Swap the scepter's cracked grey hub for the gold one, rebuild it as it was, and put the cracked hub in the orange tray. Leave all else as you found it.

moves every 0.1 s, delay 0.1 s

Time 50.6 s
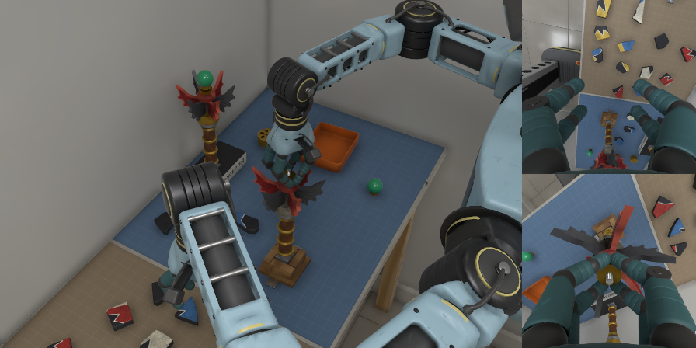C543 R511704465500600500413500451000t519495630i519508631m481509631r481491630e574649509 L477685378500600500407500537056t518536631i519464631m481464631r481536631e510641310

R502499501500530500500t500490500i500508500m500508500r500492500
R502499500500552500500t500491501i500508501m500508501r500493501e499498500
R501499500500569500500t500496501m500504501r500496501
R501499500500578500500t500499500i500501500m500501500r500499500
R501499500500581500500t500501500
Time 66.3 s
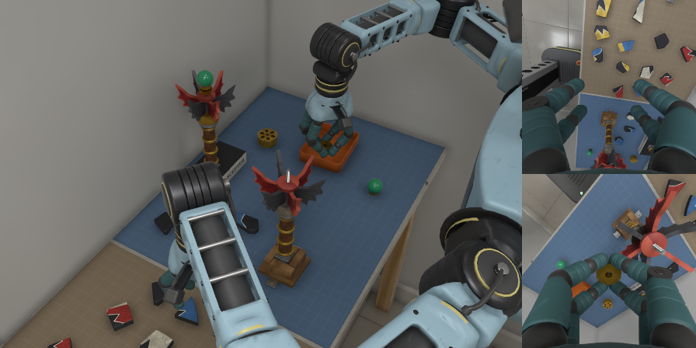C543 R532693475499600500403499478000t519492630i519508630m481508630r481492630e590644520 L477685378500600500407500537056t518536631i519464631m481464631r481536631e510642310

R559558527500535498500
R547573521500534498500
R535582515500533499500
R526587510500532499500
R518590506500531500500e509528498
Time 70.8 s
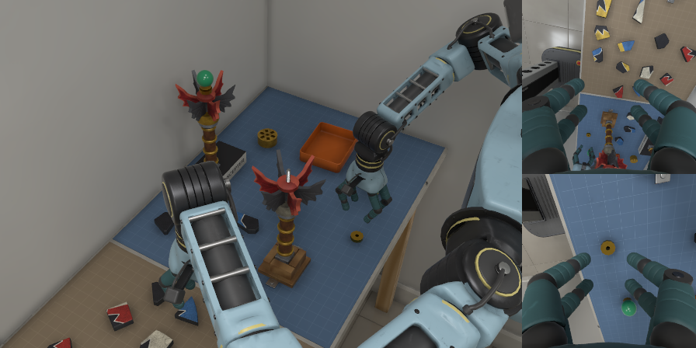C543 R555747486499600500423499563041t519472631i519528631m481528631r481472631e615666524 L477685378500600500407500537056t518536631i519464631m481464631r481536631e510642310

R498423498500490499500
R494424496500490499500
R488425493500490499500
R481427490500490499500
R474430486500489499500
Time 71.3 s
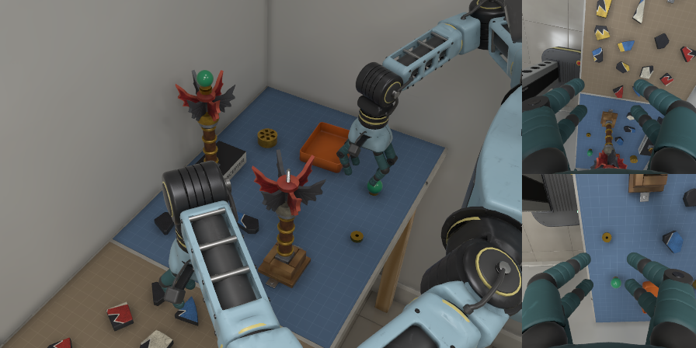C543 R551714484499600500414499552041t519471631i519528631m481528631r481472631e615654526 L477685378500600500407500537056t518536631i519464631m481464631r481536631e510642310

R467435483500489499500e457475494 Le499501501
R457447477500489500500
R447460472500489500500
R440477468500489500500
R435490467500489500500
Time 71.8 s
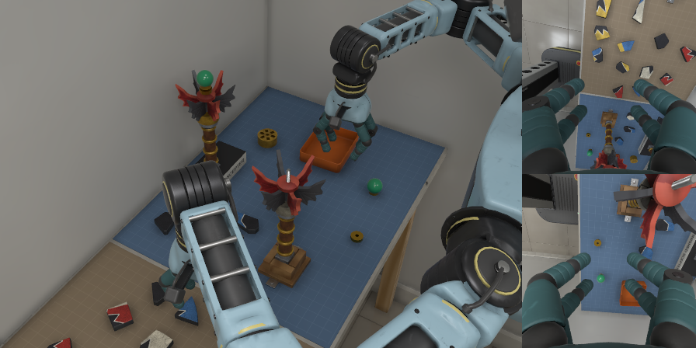C543 R536695477500600500408500540041t519472631i519528631m481528631r481472631e600647524 L477685378500600500407500537056t518536631i519464631m481464631r481536631e510642310

R433500466500489501500
R436507467500490501500
R454522475
R475536486
R491540495
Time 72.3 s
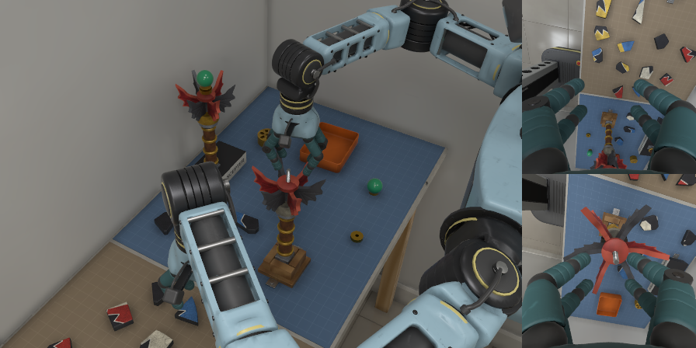C543 R512697465501600500404501528041t519472631i519528631m481528631r481472631e576646510 L476685378500600500407500537056t518536631i519464631m481464631r481536631e510642310

R499535500
R501523500
R501512500
hold
hold
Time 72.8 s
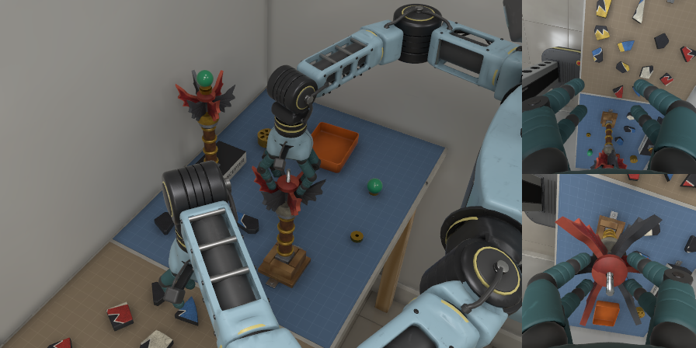C543 R511708465500600500404500527041t519472631i519528631m481528631r481472631e574652509 L477685378500600500407500537056t518536631i519464631m481464631r481536631e510642310

hold
hold
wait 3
R502500501
hold
hold
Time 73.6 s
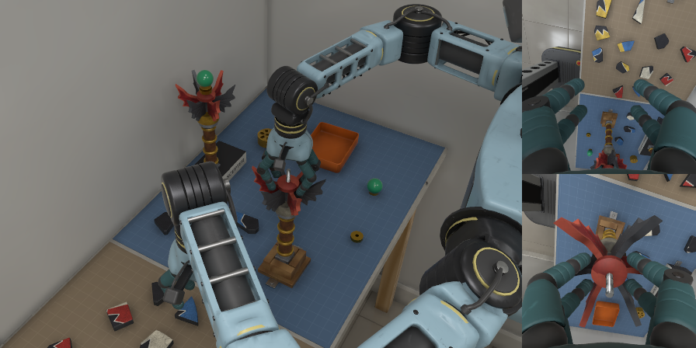C543 R511709465500600500404500527041t519472631i519528631m481528631r481472631e574652509 L477685378500600500407500537056t518536631i519464631m481464631r481536631e510642310

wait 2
Rt500505500i500495500m500495500r500505500
hold
Rt500505500i500495500r500505500
Rt500504500i500495500m500496500r500505500
Rt500503499i500495499m500496499r500504499
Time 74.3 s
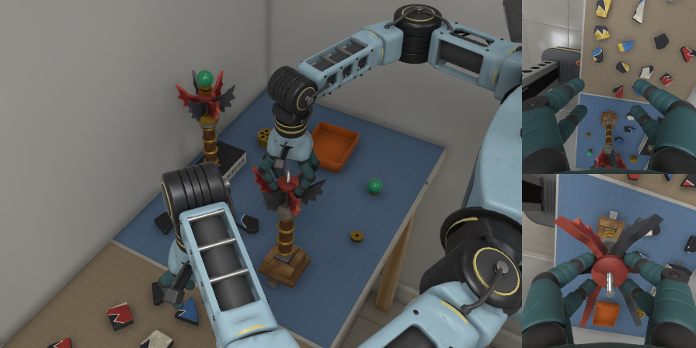C543 R511709465500600500404500527032t519476631i519524631m481524631r481476631e574652509 L477685378500600500407500537056t518536631i519464631m481464631r481536631e510642310

Rt500502500i500497500m500497500r500502500
Rt500503499i500496499m500496499r500504499
Rt500503499i500495499m500495499r500505499
R502494500
R502486500
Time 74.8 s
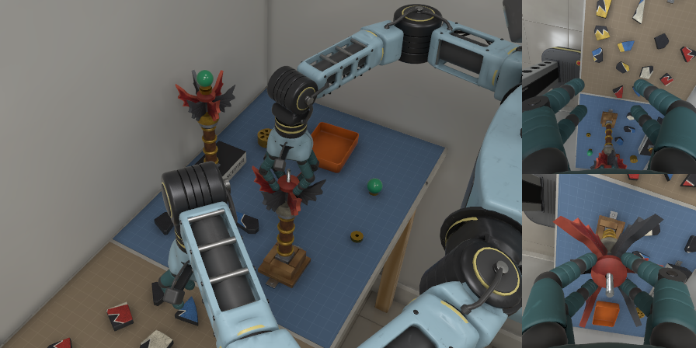C543 R511709465500600500404500527026t519479631i519521631m481522631r481478631e574652509 L477685378500600500407500537056t518536631i519464631m481464631r481536631e510642310

R502473500
R502460500
R515458507499501500500
R539467519500505500500
R562480530500508500500e553491537
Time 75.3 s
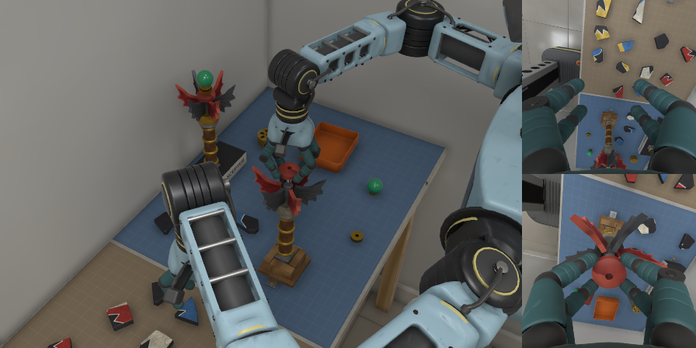C543 R512698465500600500404500528025t519480630i519521631m481521631r481479631e574647509 L477685378500600500407500537056t518536631i519464631m481464631r481536631e510642310

R576490537500511500500e567495540
R579504538500512500500
R575523536500513499500
R566544530500513499500
R554563524499513498500
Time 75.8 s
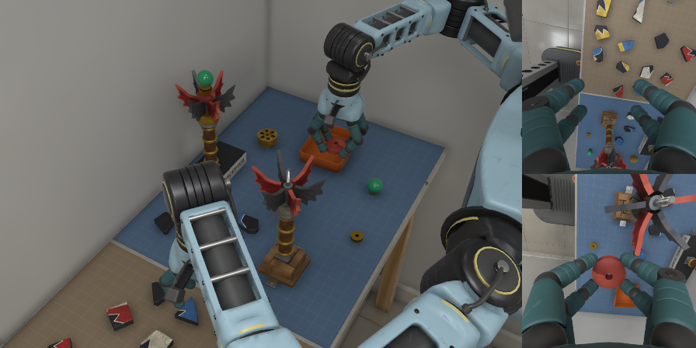C543 R537695478498600500408498540024t519480630i519520631m481521631r481479631e599646523 L477684378500600500407500537056t518536631i519464631m481464631r481536631e510642310

R542575518499512498500r500504499
R531582513500512499500
R522586508500511499500
R514588504500511500500
R508590502500511500500e492529495
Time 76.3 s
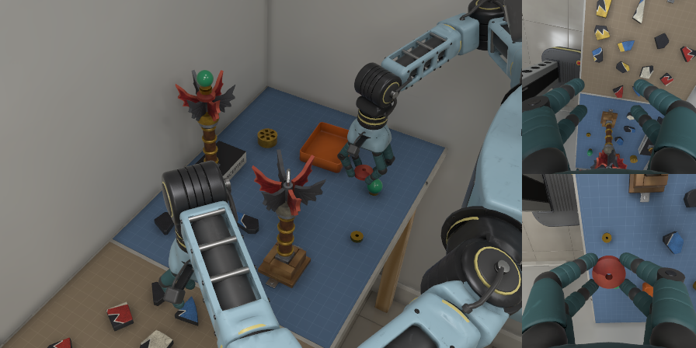C543 R553724485500600500416500555024t519480630i519520631m481521631r481479631e617657526 L477685378500600500407500537056t518536631i519464631m481464631r481536631e510642310

R504591500500511501500
R502586500501509501500
R502578499501507501500
R502564499t500501500
R502548499
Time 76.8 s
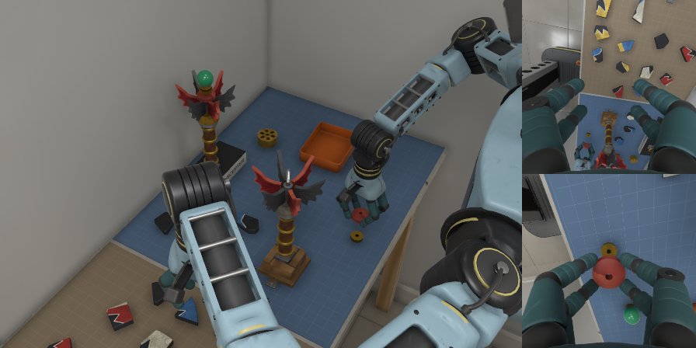C543 R555758486501600500425500566024t519480630i519520631m481521631r481479631e612669523 L477685378500600500407500537056t518536631i519464631m481464631r481536631e510642310

R501530500
R501516500500500501500
hold
hold
hold
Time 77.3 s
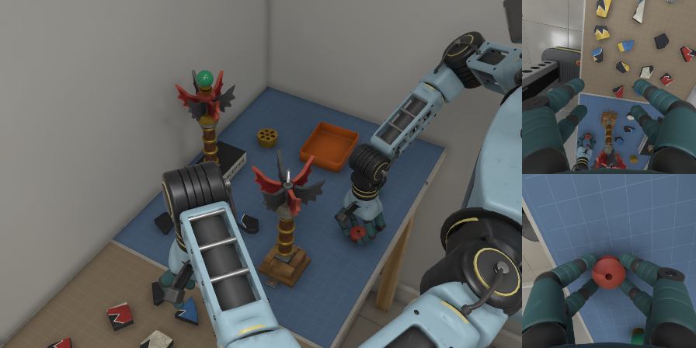C543 R555771486500600500426500567024t519480630i519520631m481521631r481479631e609675521 L477685378500600500407500537056t518536631i519464631m481464631r481536631e510642310

hold
hold
hold
R500499499
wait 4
Rt500501500i500499499m500498499r500502499
Rt501500500i500501500m500501500r500501500
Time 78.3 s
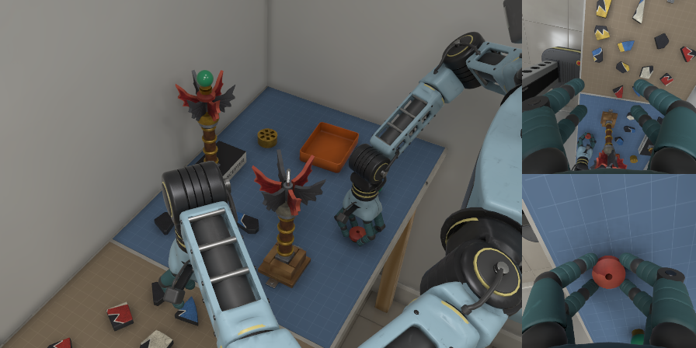C543 R555771485500600500426500567024t519480630i519520631m481521631r481479631e609675521 L477685378500600500407500537056t518536631i519464631m481464631r481536631e510642310

R501499500t500498500i500502500m500502500r500498500
R501497500t500495500i500504500m500504500r500495500
R501486500t499489500i500512500m500511500r500488500
R501472500t500487500i500514500m500513500r500487500
R501454500500498500500
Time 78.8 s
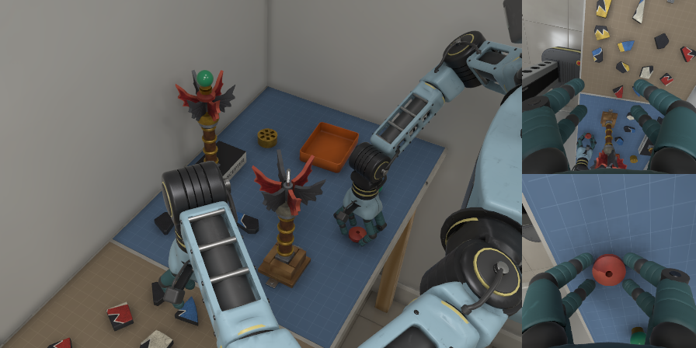C543 R555768486500600500426499567043t519470631i519529631m481530631r481470631e610673522 L477685378500600500407500537056t518536631i519464631m481464631r481536631e510642310

R501440500500496500500
R500430500500494500500
R501426500500493500500
R501425500500491499500
R500425499500490499500
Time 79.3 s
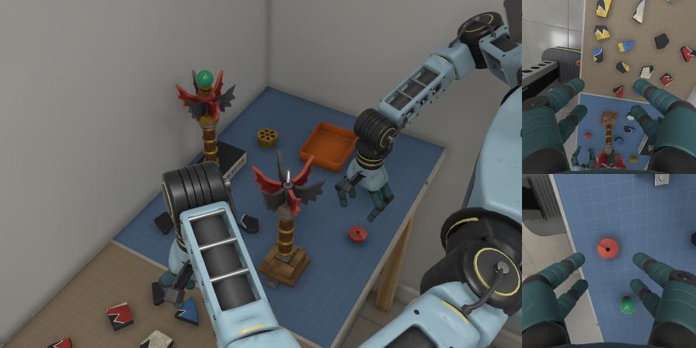C543 R555745486499600500422499562054t519465630i519535631m481535631r481465631e615665525 L477685378500600500407500537056t518536631i519464631m481464631r481536631e510642310

R497425497500490499500e501471504
R493426495500490499500
R486427492500490499500
R480429489500490499500
R472432486500490499500
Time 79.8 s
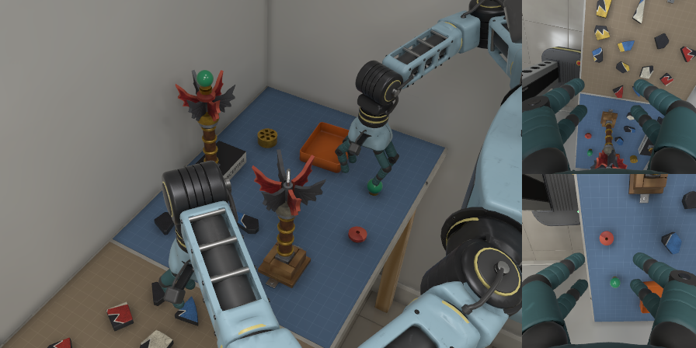C543 R552716484499600500414499551054t519465630i519535631m481535630r481465631e617654526 L477685378500600500407500537056t518536631i519464631m481464631r481536631e510642310

R466438483500490499500
R456450478500489500500
R447463473500489500500
R440479469500489500500
R436492467500490500500e434493468
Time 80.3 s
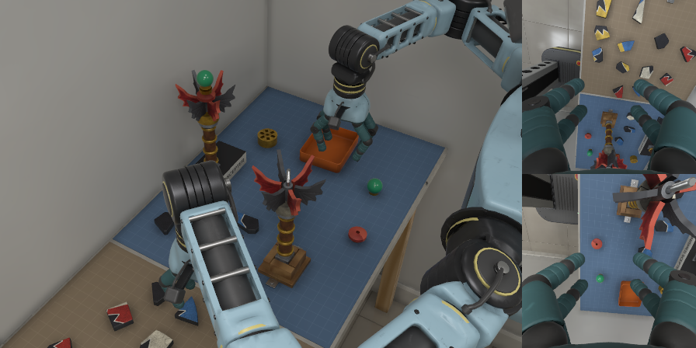C543 R536695477500600500408500539054t519465630i519535631m481535630r481465631e599647523 L477685378500600500407500537056t518536631i519464631m481464631r481536631e510642310

R435501466500490501500e436496462
R437508468500491501500e444500461
R454524476500493502500e462509471
R474543486e479518482 Le499501501
R491557495
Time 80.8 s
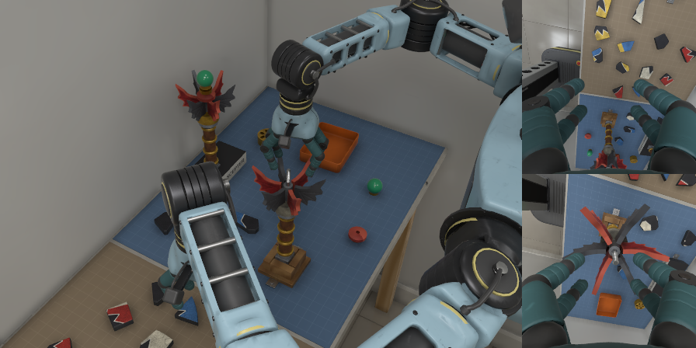C543 R512698465501600500404501528054t519465630i519535631m481535630r481465631e576646510 L476685378500600500407500537056t518536631i519464631m481464631r481536631e510642310

R499561500
R501554501
R502542500
R502526499
hold
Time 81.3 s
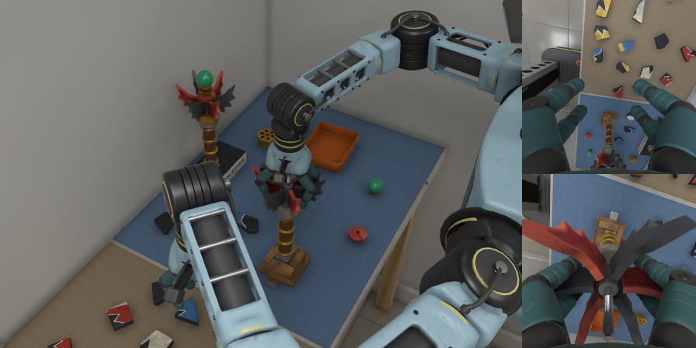C543 R511719465500600500404500527054t519465630i519535631m481535630r481465631e573655508 L477685378500600500407500537056t518536631i519464631m481464631r481536631e510642310

hold
hold
hold
hold
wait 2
Rt500505500i500495500m500495500r500505500
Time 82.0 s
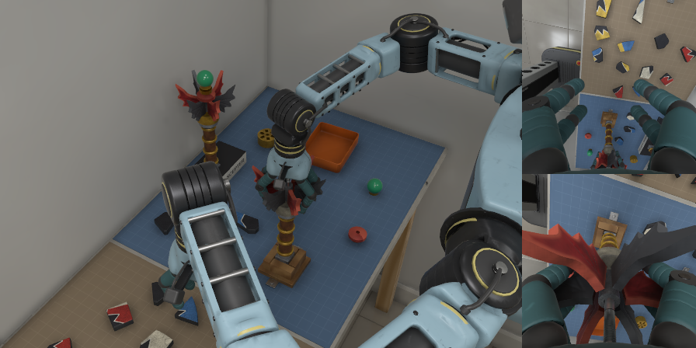C543 R511721465500600500404500527054t519465630i519535631m481535630r481465631e574657508 L477685378500600500407500537056t518536631i519464631m481464631r481536631e510642310

hold
Rr500505500
Rt500505500i500495500m500495500r500505500
Rr500505500
Rt500504500i500496500m500501500r500499500
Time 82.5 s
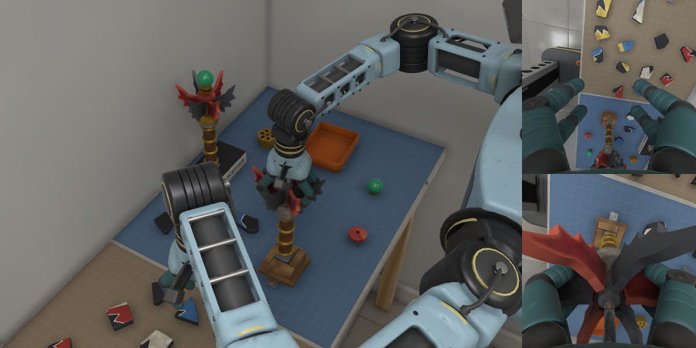C543 R511721465500600500404500527042t519471631i519530631m481531631r481470631e574657508 L477685378500600500407500537056t518536631i519464631m481464631r481536631e510642310

Rt500501500i500497500m500496500r500504499
Rt500502500i500495499m500493499r500507499
R501492501m500492499
R501479501t500504499i500494499r500508499
R501462501m500493499
R502446500
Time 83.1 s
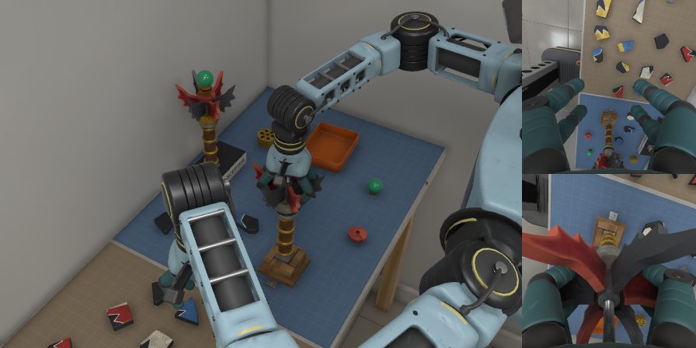C543 R511717465500600500404499527038t519473630i519527630m481529631r481471631e574656508 L477685378500600500407500537056t518536631i519464631m481464631r481536631e510642310

R501434500
R502428500
R508437510
R520455528500499499500
R530475546
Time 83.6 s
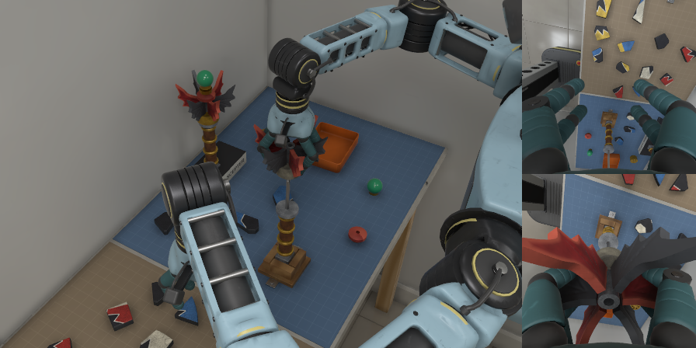C543 R511693466499600500404499527036t519474630i519526630m481529631r481472631e574646509 L477685378500600500407500537056t518536631i519464631m481464631r481536631e510642310

R538487557500498499500i500497500
R539500561500498500500
R539512559500497499500
R536528554i500497499
R531542547500498499500t500501500m500494499
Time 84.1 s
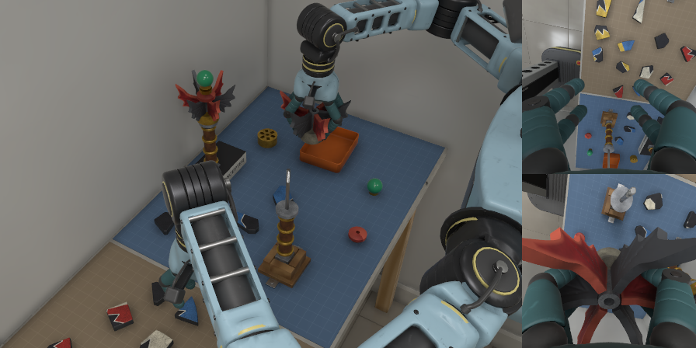C543 R525691487499600500403499524035t519475630i519525631m481528631r481472631e591645520 L477685378500600500407500537056t518536631i519464631m481464631r481536631e510642310

R527553540500498499500e537516512
R524559535500498500500
R522562532501498500500
R520564528501498500500
R518566525501498500500
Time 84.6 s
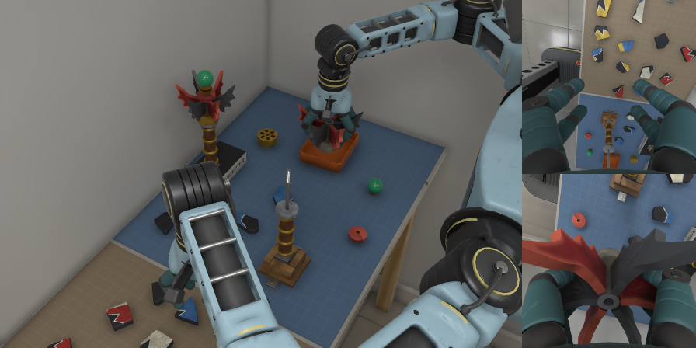C543 R535712502500600499402500521034t519475630i519525630m481528631r481472631e607652525 L477685378500600500407500537056t518536631i519464631m481464631r481536631e510642310

R516568521500497500500i500498500
R514569518
R512570516500498500500
R510570514500498501500
R509571513501498501500
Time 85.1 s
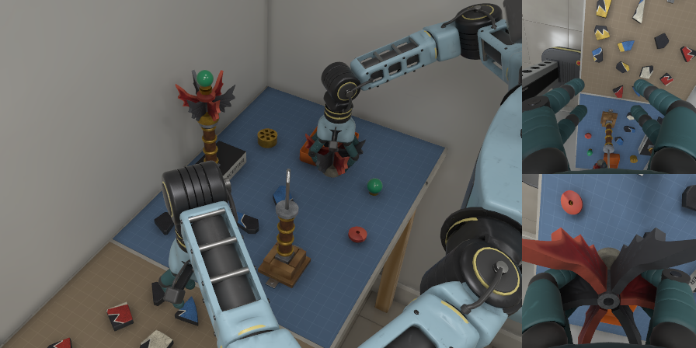C543 R540739511501600499402501518034t519475630i519525631m481528631r481472631e612660525 L477685378500600500407500537056t518536631i519464631m481464631r481536631e510642310

R508568510501498501500
R506564507
R504553503
R502540501
R501526500
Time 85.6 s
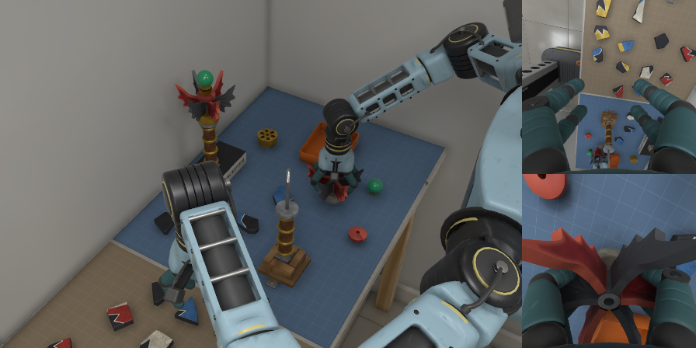C543 R542764514501600500401501516034t519475630i519525631m481528631r481472631e608670522 L477685378500600500407500537056t518536631i519464631m481464631r481536631e510642310

hold
R501506499
Rt499500500i500500499m500496499r500504499
hold
hold
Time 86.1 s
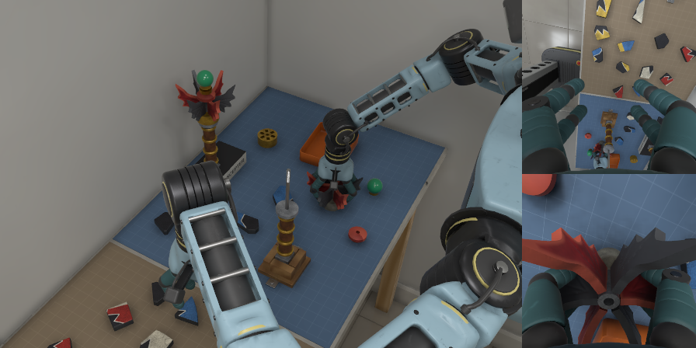C543 R543770514500600500401500516035t518474630i519525630m481528631r481472631e607673521 L477685378500600500407500537056t518536631i519464631m481464631r481536631e510642310

Ri500499500
Rm500498500r500502500
Ri500500501m500500501r500500501
Rt500498500i500502500m500502500r500498500
R500498500t500495500i500505500m500504500r500496500
R500490500t500490500i500509500m500508499r500492499
R501475500m500507500r500493500
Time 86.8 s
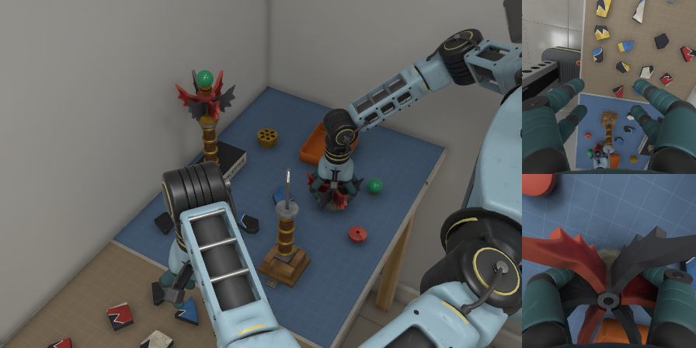C543 R542769514500600500401500516044t518470630i519530630m481532631r481468631e607673521 L477685378500600500407500537056t518536631i519464631m481464631r481536631e510642310

R501454500t500495501m500504500r500496500e510478509
R501432500i500503500e517468512
R502423497500510500500
R504427494499528500500
R507437490499545499500
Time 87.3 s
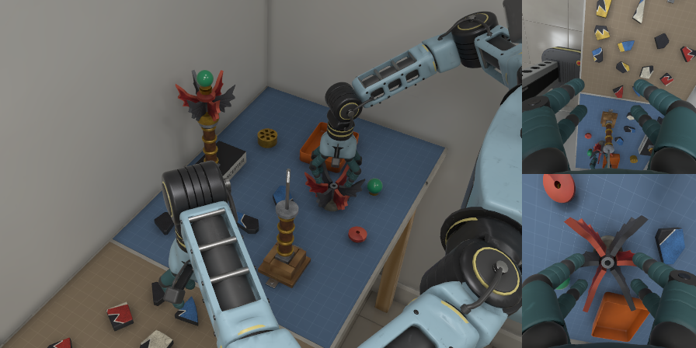C543 R542746513499600500403499525055t518464631i519535631m481536631r481464631e613662525 L477685378500600500407500537056t518536631i519464631m481464631r481536631e510642310

R507443489499556499500
R508446488500561499500
R508447488500563499500
R508448487500563499500
R508448487500563500500
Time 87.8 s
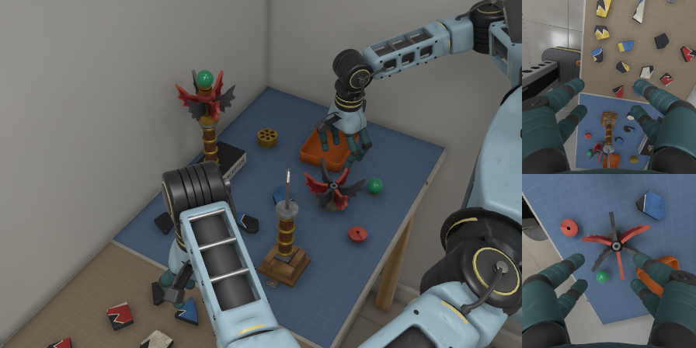C543 R545726509499600500443500582055t518465631i519535631m481536631r481464631e618658526 L477685378500600500407500537056t518536631i519464631m481464631r481536631e510642310

R507448487500563500500
R507447487500563500500e502485501
R507447487499563500500e501483501
R508448487499563499500
R508448487499563499500
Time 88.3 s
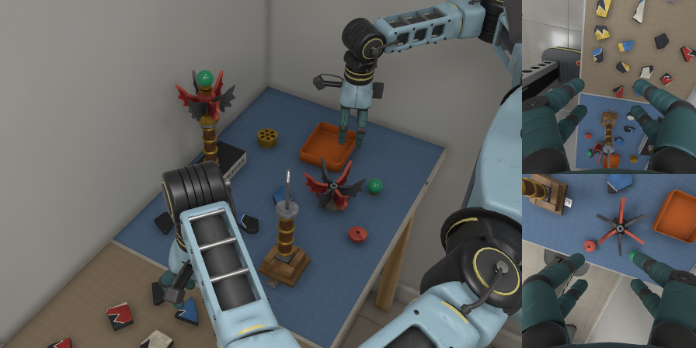C543 R547706504499600500524500597055t518465631i519535631m481536631r481464631e621652527 L477685378500600500407500537056t518536631i519464631m481464631r481536631e510642310

R508448488500563499500
R507448488500562500500
R507449488500561500500
R506454488500555500500
R506462490499545499500
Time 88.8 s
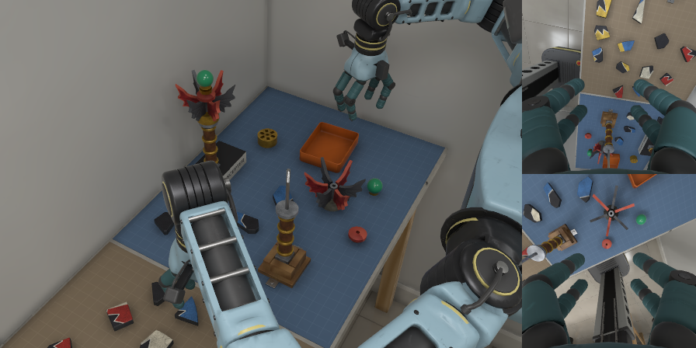C543 R550686500499600501588501547055t518465631i519535631m481536631r481464631e620647527 L477685378500600500407500537056t518536631i519464631m481464631r481536631e510642310

R504474493499532499500
R503485496
hold
R502497499500503500500
hold
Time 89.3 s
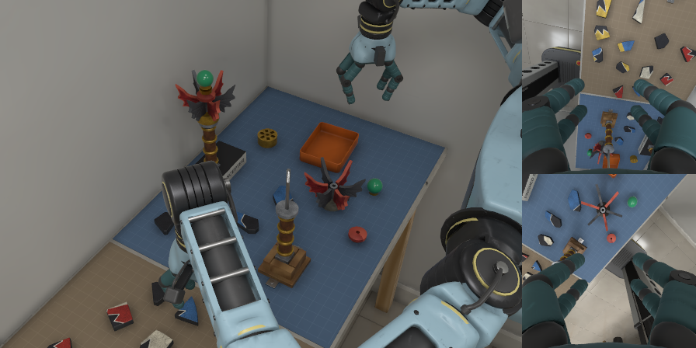C543 R551677498500600500599500513055t518465631i519535631m481536631r481464631e618643526 L477685378500600500407500537056t518536631i519464631m481464631r481536631e510642310

hold
R501500500
B503500500
B511498500
B522496500
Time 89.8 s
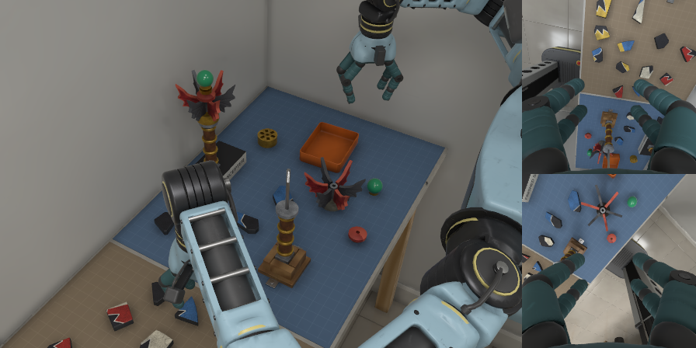C543 R550677498500600500599500512055t518465631i519535631m481536631r481464631e618643527 L477684378500600500407500537056t518536631i519464631m481464631r481536631e510642310

B533494500
B542493500
B548492500
B551492500
B550492501
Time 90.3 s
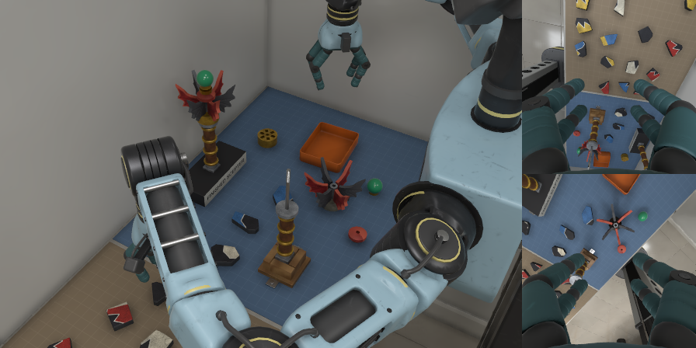C543 R532677513500600500599500513055t518465631i519535631m481536631r481464631e600643542 L458685394500600500407500537056t518536631i519464631m481464631r481536631e491642326

B547492501
B542493500
B534494500
B523496500
B511498500
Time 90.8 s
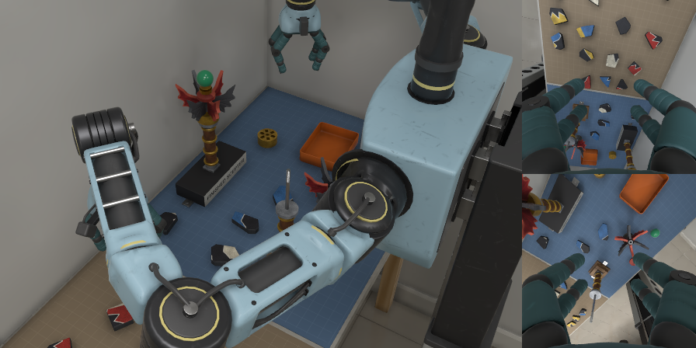C543 R516678526500600500599500513055t518465631i519535631m481536631r481464631e586643554 L443685406500600500407500537056t518536631i519464631m481464631r481536631e477642337

hold
hold
hold
hold
L498501502500500500500
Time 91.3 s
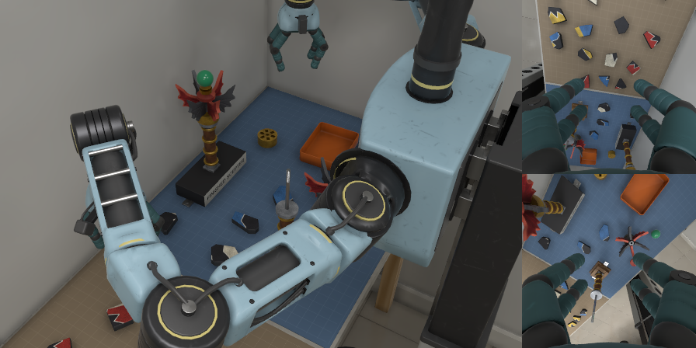C543 R517677526500600500599500513055t518465631i519535631m481536631r481464631e584643555 L443684406500600500407500537056t518536631i519464631m481464631r481536631e475643338

hold
hold
hold
R500511506500504500500
R497524515500508500500
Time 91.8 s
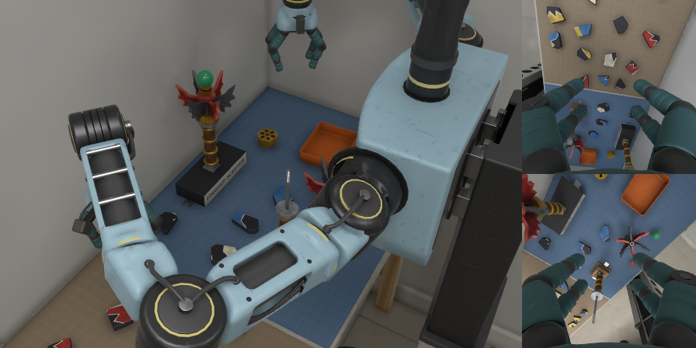C543 R516677526500600500599500513055t518465631i519535631m481536631r481464631e583643555 L442684406500600500407500537056t518536631i519464631m481464631r481536631e475643338

R494540525500513500500
R492551532500516500500 L500500501
R492558536500518500500
R492561537501520501500
R492562538501520501500
